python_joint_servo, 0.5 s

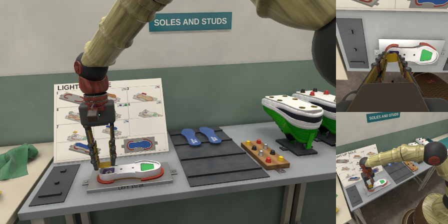R joints -23 24 17 81 0 57 37, 627 249 874, 1 0 -100, -25 -97 0, 33. Torso joints 63. Base. Camera 4 331 1202, 86 -42 -30, -45 -89 -4
arm.servo_j([-0.395, 0.411, 0.305, 1.416, -0.001, 0.999, 0.646])
arm.gripper.move(0.033)
torso.move(0.063)
base.move(0.000, 0.000, 0.000)

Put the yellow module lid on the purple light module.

arm.servo_j([-0.384, 0.407, 0.312, 1.426, -0.002, 0.987, 0.698])
arm.gripper.move(0.030)
